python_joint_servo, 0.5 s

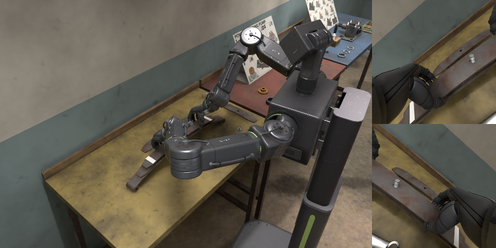R joints 110 13 -123 115 56 -67 125, 478 8 96, 1 10 -99, 99 -16 0, 39, tips 13 13 105, 18 64 105, 4 65 105, -11 65 102, -23 60 92. L joints 105 60 -121 119 54 -45 69, 510 205 95, -2 -11 -99, -99 16 0, 39, tips 13 -13 105, 18 -65 106, 3 -65 105, -11 -65 102, -23 -60 92. Torso joints 741. Base. Camera -122 1065 1038, 42 -67 -61, -85 -53 1
right.servo_j([1.913, 0.229, -2.150, 2.004, 0.982, -1.168, 2.182])
right.gripper.move(0.039)
right.move_thumb(0.013, 0.013, 0.105)
right.move_index(0.018, 0.064, 0.105)
right.move_middle(0.004, 0.065, 0.105)
right.move_ring(-0.011, 0.065, 0.102)
right.move_little(-0.023, 0.060, 0.092)
left.servo_j([1.826, 1.050, -2.118, 2.071, 0.944, -0.779, 1.196])
left.gripper.move(0.039)
left.move_thumb(0.013, -0.013, 0.105)
left.move_index(0.018, -0.065, 0.106)
left.move_middle(0.003, -0.065, 0.105)
left.move_ring(-0.011, -0.065, 0.102)
left.move_little(-0.023, -0.060, 0.092)
torso.move(0.741)
base.move(0.000, 0.000, 0.000)

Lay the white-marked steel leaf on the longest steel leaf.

right.servo_j([1.900, 0.213, -2.177, 1.992, 0.959, -1.154, 2.205])
right.gripper.move(0.044)
right.move_thumb(0.013, 0.010, 0.105)
right.move_index(0.018, 0.067, 0.106)
right.move_middle(0.003, 0.068, 0.106)
right.move_ring(-0.011, 0.068, 0.102)
right.move_little(-0.023, 0.063, 0.092)
left.servo_j([1.795, 1.043, -2.120, 2.062, 0.904, -0.769, 1.224])
left.gripper.move(0.043)
left.move_thumb(0.014, -0.011, 0.105)
left.move_index(0.018, -0.068, 0.106)
left.move_middle(0.003, -0.068, 0.106)
left.move_ring(-0.011, -0.067, 0.102)
left.move_little(-0.023, -0.063, 0.092)
